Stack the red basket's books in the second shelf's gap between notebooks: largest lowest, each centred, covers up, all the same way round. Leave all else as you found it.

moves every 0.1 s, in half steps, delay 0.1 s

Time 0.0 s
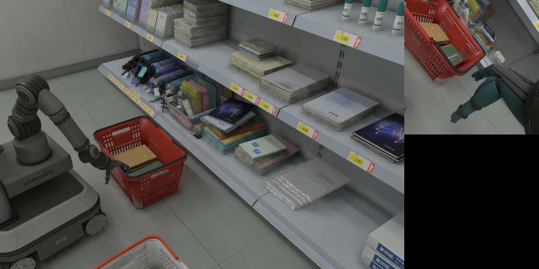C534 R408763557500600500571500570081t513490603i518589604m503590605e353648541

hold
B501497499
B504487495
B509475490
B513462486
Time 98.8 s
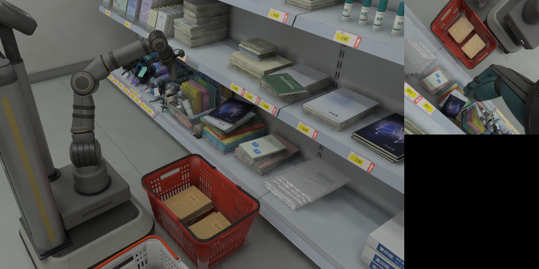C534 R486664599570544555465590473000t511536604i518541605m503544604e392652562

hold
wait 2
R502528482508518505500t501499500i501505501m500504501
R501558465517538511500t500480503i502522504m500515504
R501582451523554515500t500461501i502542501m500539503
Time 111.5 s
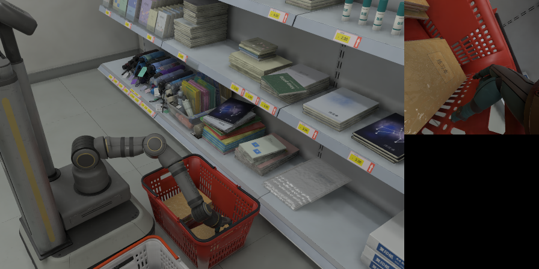C534 R526804513514598485577498564060t513490603i513588604m505537562e455711543

R500500500
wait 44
R485502490495508508500
R470504480490516515500
R455506473485524523500
R451510468484528525500
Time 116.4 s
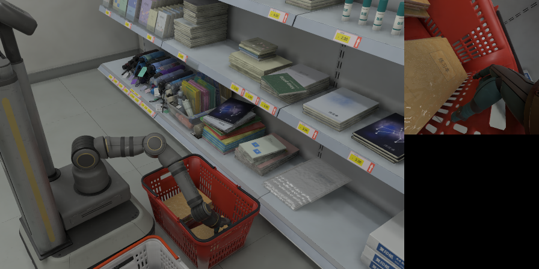C534 R523805511509598482579504561060t513490603i513588604m505537562e454710545

R459522471484524521500
R472534474487516516500
R483544482493510510500
R493544488497504505500
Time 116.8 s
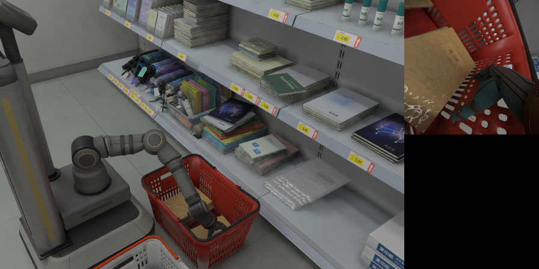C534 R516809506495596473585518549060t513490603i513588604m505537562e454711547

R497540493
R500532500
R502522511500490500500
R507510522501480498500
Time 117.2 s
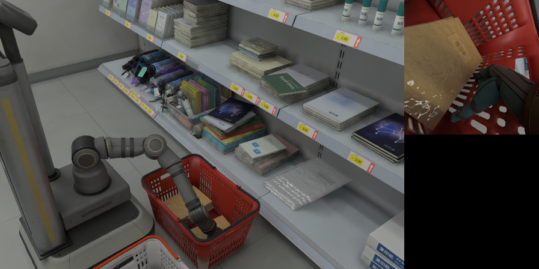C534 R516815506494596473585519549060t513490603i513588604m505537562e454715546

R512506529503476495500
R515506531507476490500
R518508531513482484500
R521510530516486479500i501502499
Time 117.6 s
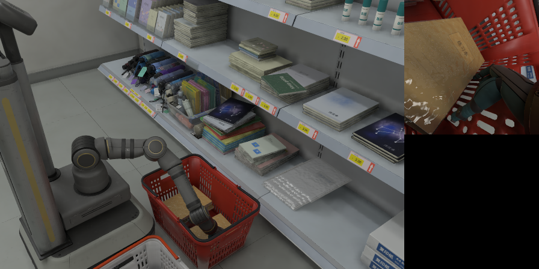C534 R518816510500597474579516559060t513490603i512588604m505537562e454717545

R518510531517490478500
R514510530516494479500i501503499
R502506533
R493502529i501505498e497500519
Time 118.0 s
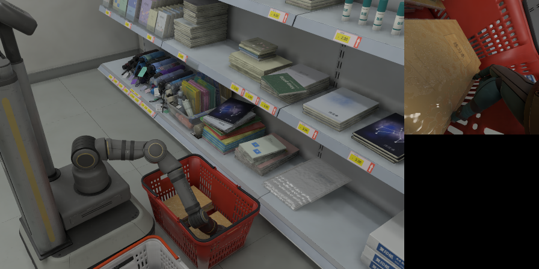C534 R521818515512598483577501564060t513490603i513587604m505537562e454718543

R493486522502498497500
R496472509i500502499
R501458503i499501499
R501456498
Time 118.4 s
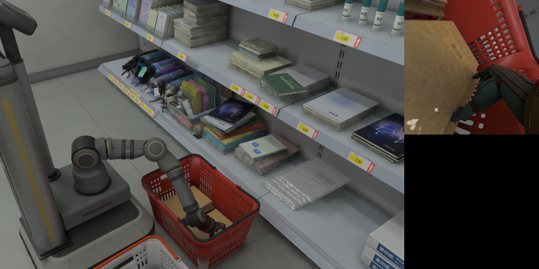C534 R520816518514598485576498565060t513490603i513588604m505537562e454715546

R501466498
Ri500503499
hold
hold
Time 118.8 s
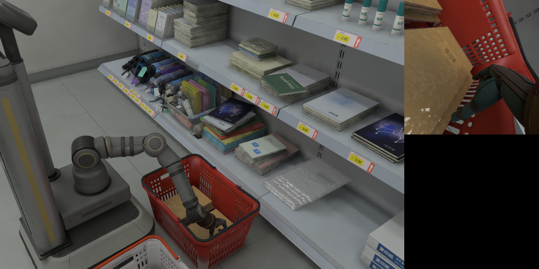C534 R520811518515598485576498565059t513490603i513587605m505537562e454712547

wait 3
Ri501501500m500500501
Ri502501500m499501513
Ri504501500m499512530
Ri504500500m498539539
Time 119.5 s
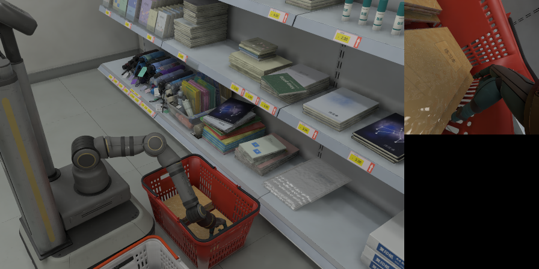C534 R520811518514598485576499565060t513490603i514589604m504536571e454712547

Rm499550528
Rm499536511
Rm500520500
Rm500508499
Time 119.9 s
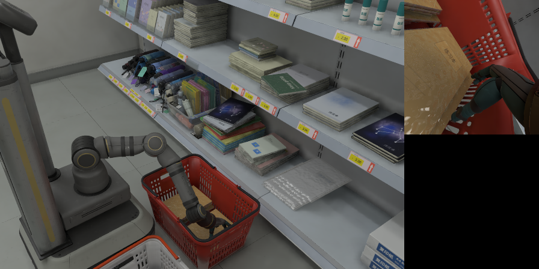C534 R520811518514598485576499565081t513490603i517586605m503585605e454712547

hold
hold
R487496516495478504500t500509502i500498500m500495501
R476492530489454510500t500515501i500493500m500489500
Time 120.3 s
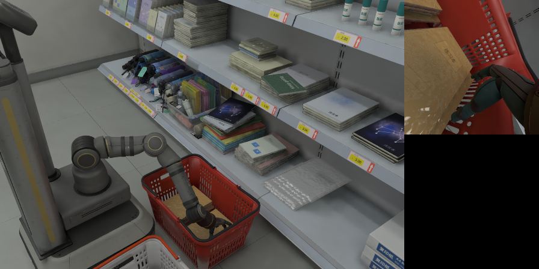C534 R519810519514598485573500568078t513494604i517583606m503586605e454712547

R466488545485434512500t500516501i500491499m500488500
R461488549484426513500t500512500m500488500
R460486550483422515500t500505500i501492499m500489500
R457488551483422515500t500504500m500495500
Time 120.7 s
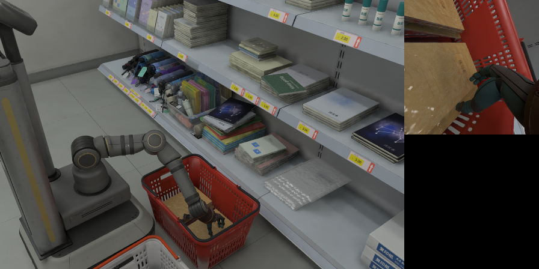C534 R514809525514597482545510589053t513508604i518574605m503573605e453711551

R458486549481422514500i500499500m500499500
R457488551483422515500t500508500i500497500m500499500e485504541
R457486551483422515500t500501500i500498500m500498500e483504544
R457488551483422515500t500505500i500495500e483508544
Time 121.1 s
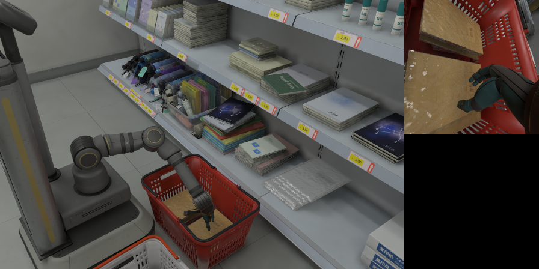C534 R506807534516596478498522597044t513512604i518569605m503570605e451711557

R457488551483422515500t500497500i500499500e479506546
R458488549483422515500m500499500e477504547
R458486549483422515500e472506551
R460488546484428513500e474506547
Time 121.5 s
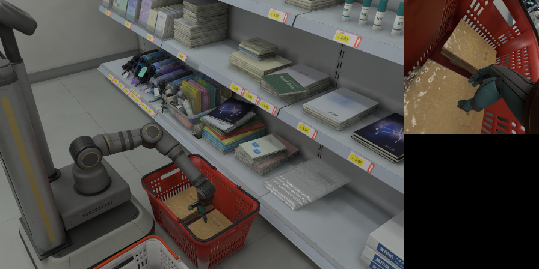C534 R500805542518595476456529585046t513510604i518568605m503569605e448712564

R471490534489446510500
hold
hold
hold
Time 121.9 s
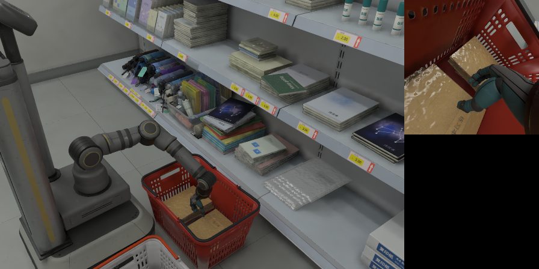C534 R497804545519595476441531574046t513510604i518568605m503569605e445713569

hold
hold
R503520502500498500500
R507542504498496499500
R508560505495496497500
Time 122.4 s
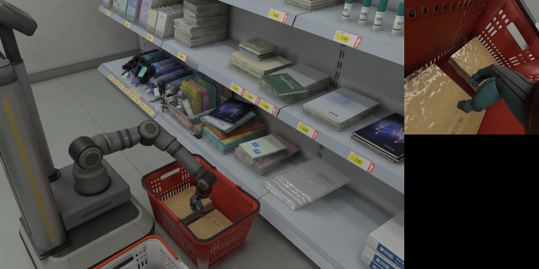C534 R498807546520595476439531573046t513510604i518568605m503569605e445714568

R508568505491496492500
R506562502483498486500
R504552501477500480500t500502500i500498500m500498500
R503538499470500476500t500506500i500496500
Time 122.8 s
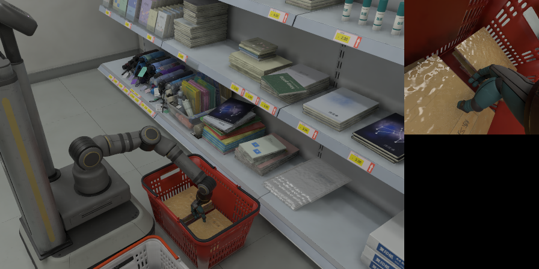C534 R499817546527591468441542569044t513511604i518567605m503568605e444720569

R502528497466500471500t500502500i500498500m500498500
R503522495463500469500t500501500
R507514490461500468500t500506499i500496499m500497499
R509508489461500468500t501514498i500491499m500494499
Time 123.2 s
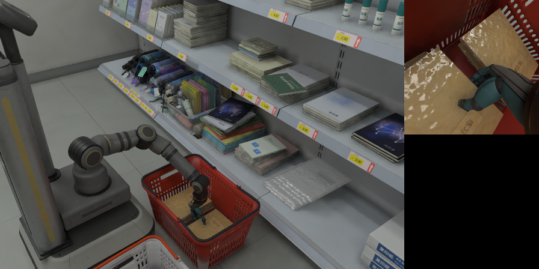C534 R500820545539579453449561561038t513514604i518565605m503566605e437723577

R510502488463500469500t500501500i500499500m500498500
R507496493470500476500i500497501m500496501
R501490498479500481500i500497501m500496501
R499482502484500487500m500495500
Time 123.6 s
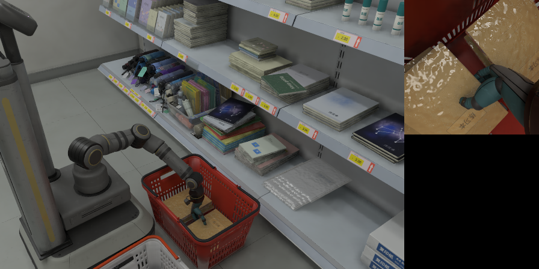C534 R501819543550563441459577549031t513516604i518559605m503561605e430726583

R498476503488500490500i500495500m500495500
R498472503489500491500t500501500i500499500
R498472503489500491500t500506499i500497499m500499499
R499472502489500491500t501513498i500493498m500498499
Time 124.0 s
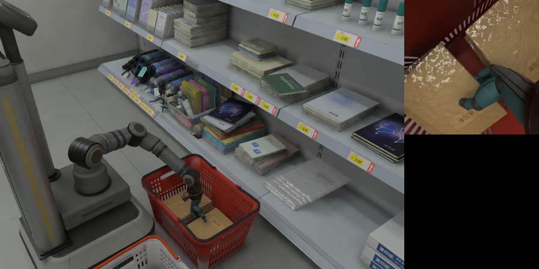C534 R501815543553557437464582543027t513517604i518557605m503556605e426725586

R499474502489500491500t501519496i499488497m500496498
R500480500t501517495i499489496m500495498
R500488500t501514495i499489496m500493498
Rt501510497i500490497
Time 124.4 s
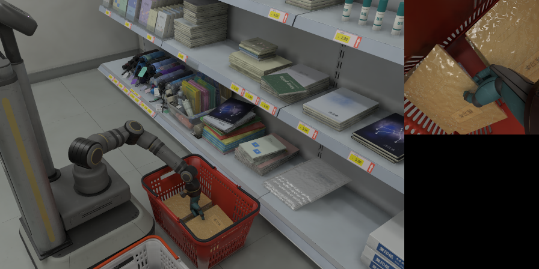C534 R501812543556551435467586540005t513532601i517549603m503551603e423725588

Ri500489497m500496500
Rt501510496i500489496m500496499
Rt501512496i499488496m500494499
Ri499488496
Rt501513495i499487495
Rt502515494i500486495m501494498
hold
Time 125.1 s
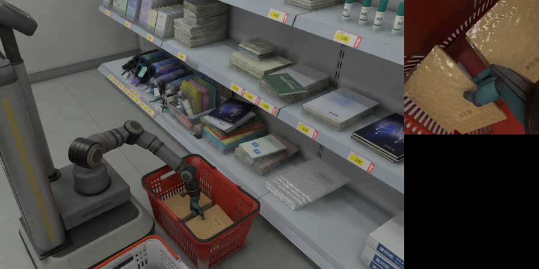C534 R501811543555551434467586540004t513531602i517548604m503549604e423725588

hold
hold
R501486498498500499500
R503470495e488494507
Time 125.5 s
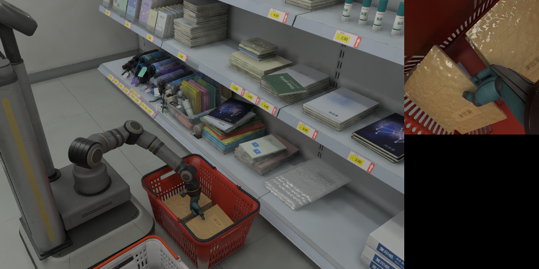C534 R501811543555551434467586540004t514531603i519547605m504548605e423725588

R505456492497500498500e490488508
R508446491495500497500
R507434493
R505420496
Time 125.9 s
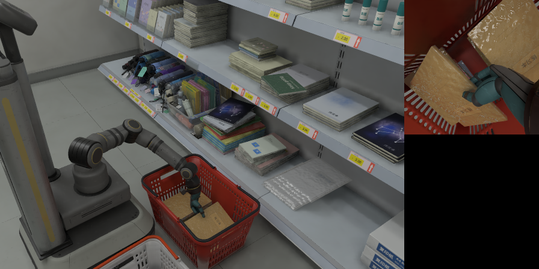C534 R502805542556549434469587538004t514530603i519546605m504547604e421722589

R499402497497500498500t501518493i497489495
R496388499
R487370501495500497500
R481356504493502496500
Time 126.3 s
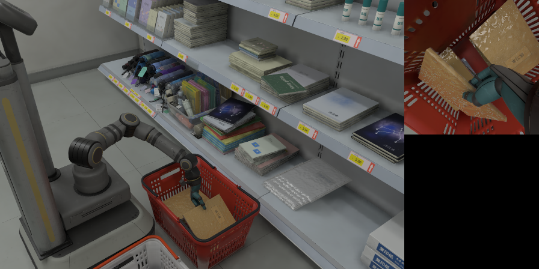C534 R502790542557548433469588537004t513530603i516546604m504547604e418713592

R473344509492500495500e437440523
R470338514492498495500
R469336525493488496500t504519492
R470336538493476496500
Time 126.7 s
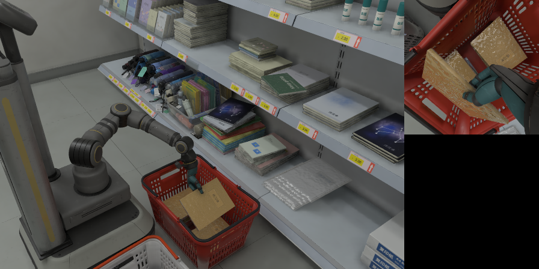C534 R497762544560543432471590533004t513530604i516546604m504547604e408703595

R473338549495464497500
R473342559497452498500
R477346568498444499500e418428487
R478350574498436499500
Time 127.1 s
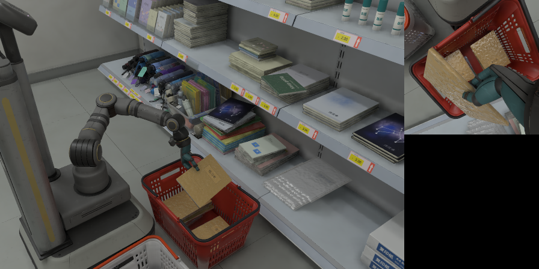C534 R494740551572542444467591525004t513529604i516546604m504547604e394691595

R479354579499432502500
R481354581499428502500
R484356583499426502500
R486354584500426500500
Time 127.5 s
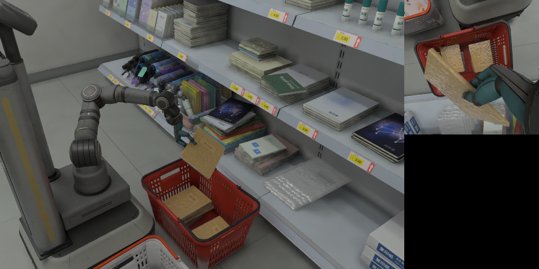C534 R491717565587542475459591511004t513529604i516546604m504547604e384679589

R486356584500426500500
R487354582500426500500
R487356582500426500500
R488358581502428501500
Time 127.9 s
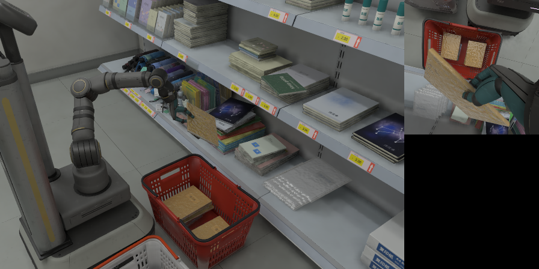C534 R489694580590543511457590494004t513529604i516546604m504547604e382668581

R488366576502432501500
R491378568502438501500
R494394561500446500500
R496412550501454498500
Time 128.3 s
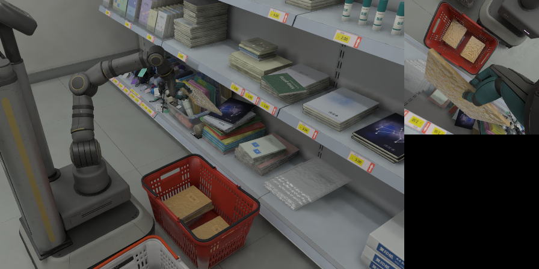C534 R486673593579544542461590479004t513529604i516546604m504547604e388659573

R497440534501468498500
R498466518
hold
Rt502520491i501490496m500497499
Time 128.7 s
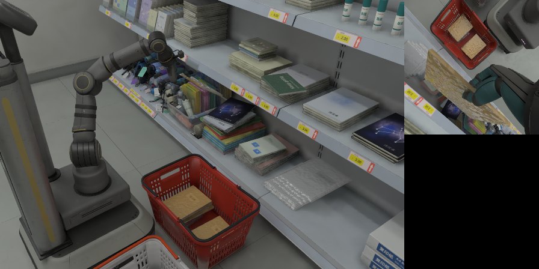C534 R485664599571544555465590473004t513529604i516546604m504547604e392657569

hold
hold
hold
hold
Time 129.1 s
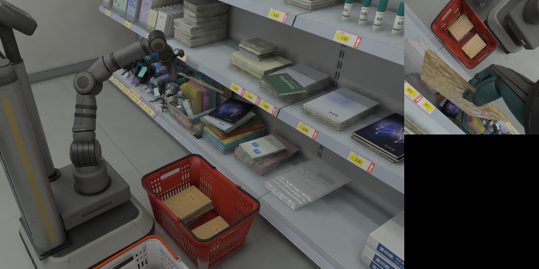C534 R485664599571544556466590473004t513530603i518546605m504547604e392657569

R503500499
hold
hold
R501500498
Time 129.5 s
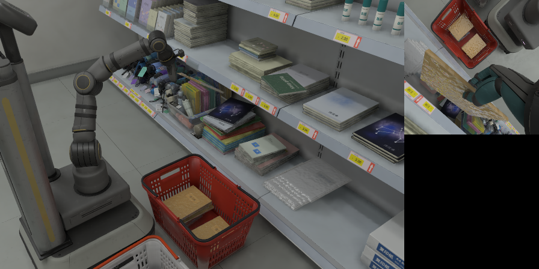C534 R485664599571544556466590473004t513530603i518546605m504547604e392657569

hold
hold
hold
B500503500
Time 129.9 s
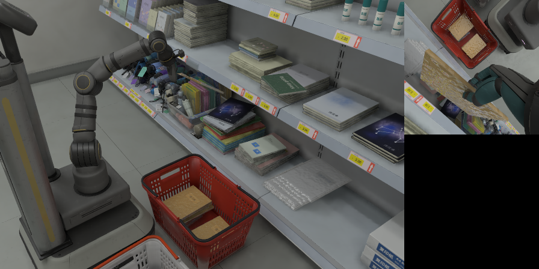C534 R486664599571544556466590473004t513530603i518546605m504547604e392657569

B501511499
B502522498
B503534497
Rt504519491i499491496 B504544496
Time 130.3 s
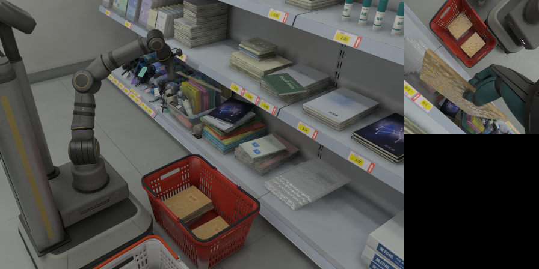C534 R481664605571544555465590473004t513530603i518546605m504548604e388657576

B505553495
B505559494
B505564494
B506567494
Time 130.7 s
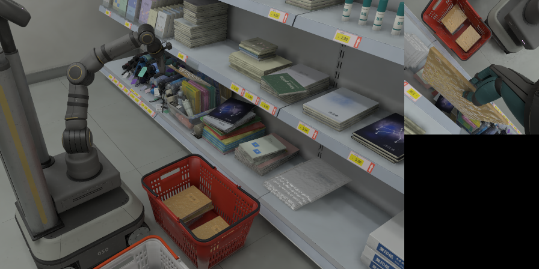C534 R467664626572544554465590474004t514531603i518547605m504548604e375657596

B506568494
B506566494
B505562494
B505556495
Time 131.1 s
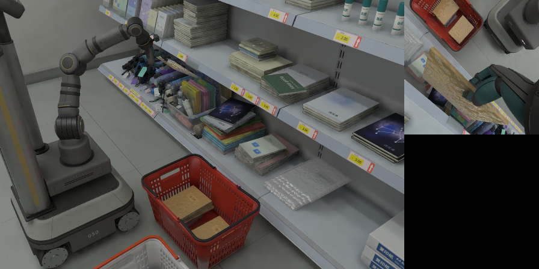C534 R454664648573544553465590474004t514531603i518547605m504548604e361657620

B504548496
B503539497
B502528497
B502517498
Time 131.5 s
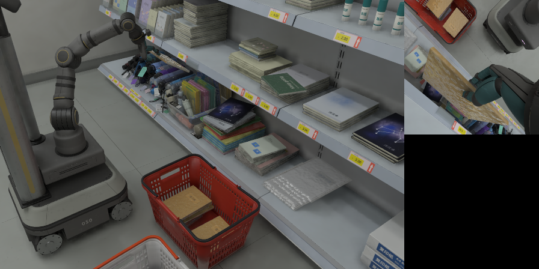C534 R447664659573544552465590474004t514531603i518547605m504548604e353657634

hold
hold
hold
hold
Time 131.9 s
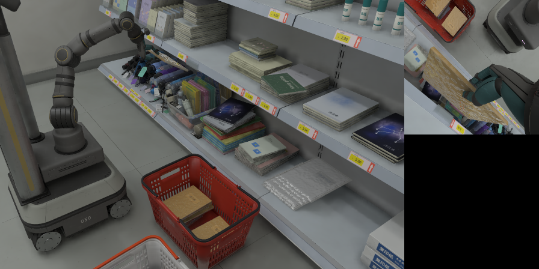C534 R447664660573544552464590474004t514531603i518547605m504548604e352657635

hold
B507502500
B520506499
Rt502518493i499489496m500495498 B535511499
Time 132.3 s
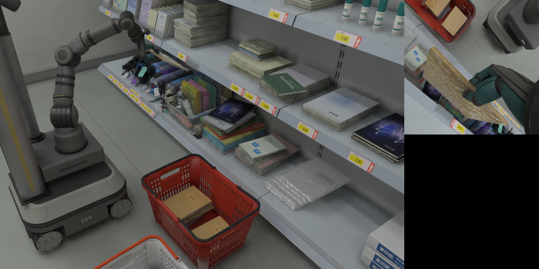C534 R449664662574544552465590475004t514531603i518547605m504548604e354657638

B546515499
B552516499
B550515499
B543513499
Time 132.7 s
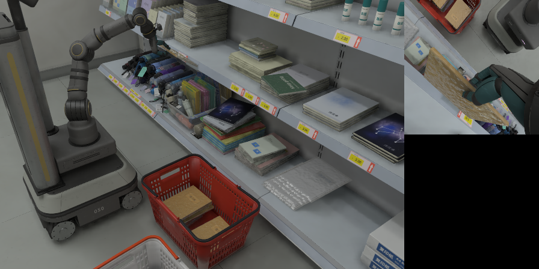C534 R462664680574544552464590475004t514531604i518547605m504547604e367657655

B530509499
B514504499
hold
hold
